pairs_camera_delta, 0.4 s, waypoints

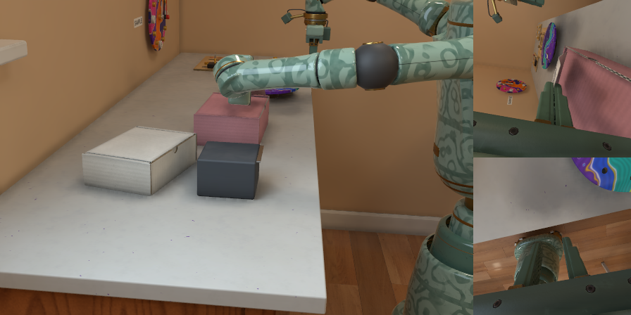R 221 -269 1742, -3 95 32, 11 -32 94, 30. L 23 -183 1450, 14 -6 99, -7 99 7, 0. Base. Camera 1285, 3 -95 -32

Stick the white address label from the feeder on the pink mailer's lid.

R: position x=+0 y=+0 z=+0 rotation rx=+0.1 ry=+0.0 rz=+0.0 | L: position x=+0 y=+0 z=+0 | base forward=+29 left=+38 turn_left=+0.4
